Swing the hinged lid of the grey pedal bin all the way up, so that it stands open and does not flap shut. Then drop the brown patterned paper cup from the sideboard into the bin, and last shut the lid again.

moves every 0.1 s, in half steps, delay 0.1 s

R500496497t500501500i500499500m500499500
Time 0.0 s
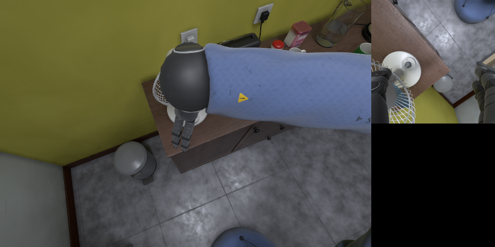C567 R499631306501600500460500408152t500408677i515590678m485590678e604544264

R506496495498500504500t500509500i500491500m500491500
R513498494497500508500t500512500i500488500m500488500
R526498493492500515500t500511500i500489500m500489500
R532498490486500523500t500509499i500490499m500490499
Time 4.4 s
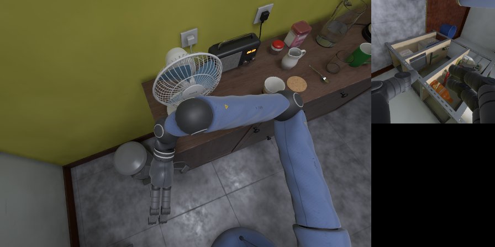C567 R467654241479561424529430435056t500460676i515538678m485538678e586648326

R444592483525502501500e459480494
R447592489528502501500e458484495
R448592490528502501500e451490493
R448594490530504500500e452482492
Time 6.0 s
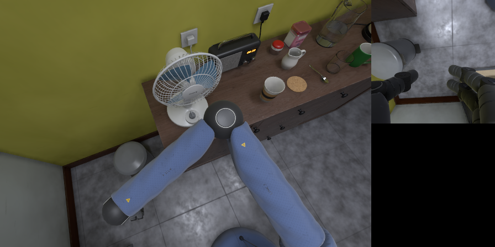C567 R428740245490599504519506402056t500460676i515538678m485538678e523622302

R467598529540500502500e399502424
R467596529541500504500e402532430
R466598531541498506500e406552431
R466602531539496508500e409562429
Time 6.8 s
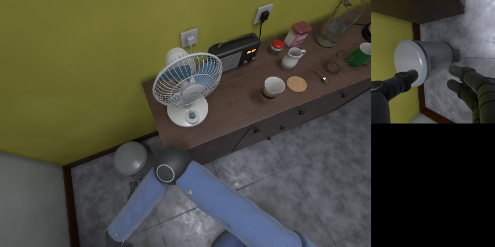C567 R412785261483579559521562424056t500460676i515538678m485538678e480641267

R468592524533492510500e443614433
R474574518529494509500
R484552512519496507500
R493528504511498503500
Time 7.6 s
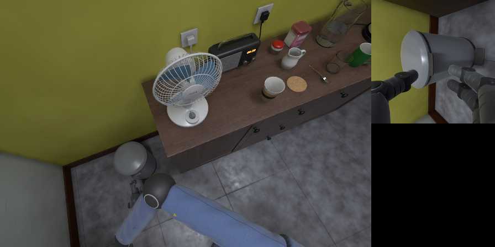C567 R406802267475563574520578440056t500460676i515538678m485538678e470662254

R497504508
R493514522500502500500
R488526540500504500500
R482536554500504500500e520552531
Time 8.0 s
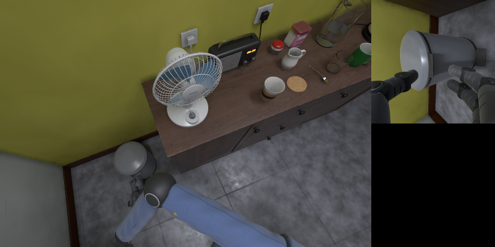C567 R404806272477563574519578440056t500460676i515538678m485538678e471665255

R478534560500504503500e534568550
R481528557e534562547
R483514547e527546533
R482502537500500500500e527534533
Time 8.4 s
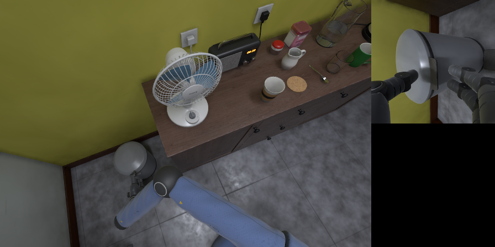C567 R400812284478563575517578440056t500460676i515538678m485538678e477676263

R486490532e521520527
R489482523
R492466515501498499500
R495452507
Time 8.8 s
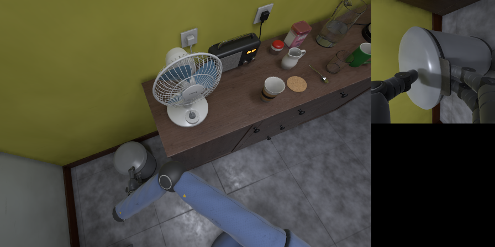C567 R397810289479563575518578439056t500460676i515539678m485539678e480678267

R492432510500496497500
R489418518502496496500m500499500
R486404526502494496500i500499500
R484398528500494494500m500498499e514430522
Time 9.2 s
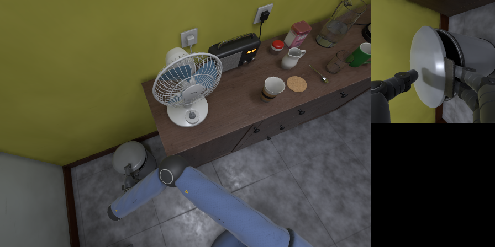C567 R395793293478563574522577441057t500460676i515540678m485540678e483665273

R483392534500494494500i500498499
R478394541500494497500m500497499
R475400550499494499500m500497500
R473406557499494499500i500498500
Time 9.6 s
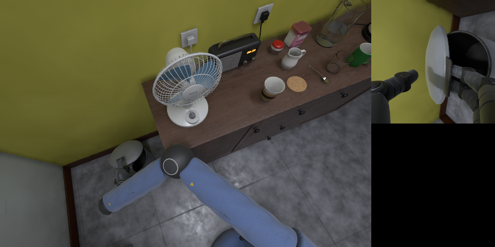C567 R390772302476564573527576441056t500460676i515539678m485539678e488650279

R470412565500494500500m500497500e526454523
R467420570500494500500e530466524
R463426576499494501500e534494534
R462436583497494503500e534502534
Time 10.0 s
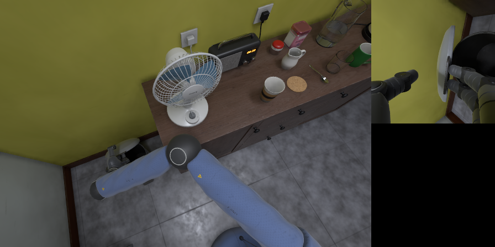C567 R383755317473565571530576442056t500460676i515538678m485538678e495642285

R460446587497494503500
R457452590498494504500
R460466581498496504500i500499500m500499500
R468478572498498504500i500500501
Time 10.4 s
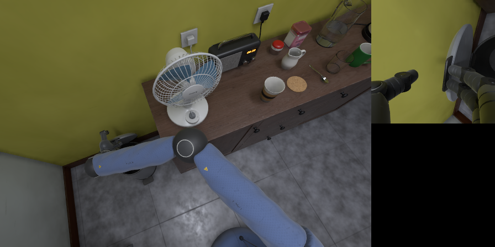C567 R373746336470567568531574441055t500460676i515538678m485537678e498641288

R474486558498498504500i500501500
R478490547m500501500
R481494539500498503500
R483496532
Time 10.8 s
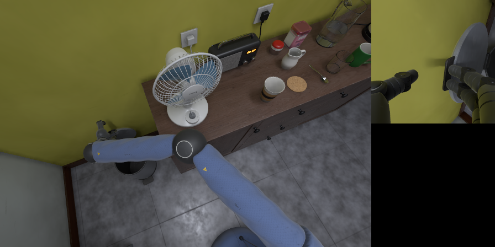C567 R369744347469567567530574440055t500460676i515538678m485538678e498643288

R490496519
R497496506
hold
hold
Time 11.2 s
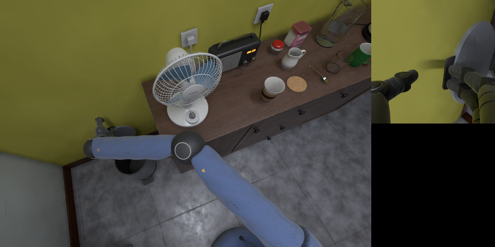C567 R367744351468567567530574440056t500460676i515539678m485538678e497645287

hold
hold
R502494496
hold
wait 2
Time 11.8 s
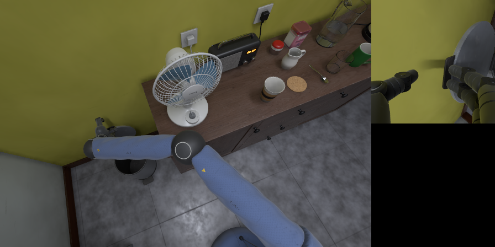C567 R367744350468567567530574440056t500460676i515539678m485538678e497645287

R503478497499500501500t500495500i500505500m500506500
R506458492t500486500i500514500m500514500
R512432484497500503500t500478500i500521500m500522500e518464508
R521416473496498504500t500474500i500526500m500526500e533450519
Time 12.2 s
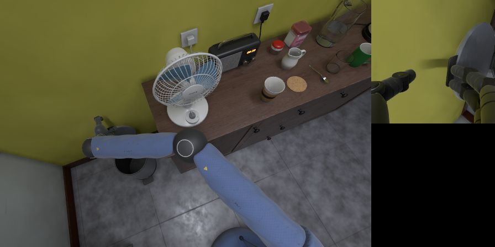C567 R367739349467567567530574440072t500452676i515546678m485546678e498642288

R536408462493496504500t500476500i500524500m500524500e551440530
R546412453491494502500t500484500
R554414446489492502500
R557418444489490502500
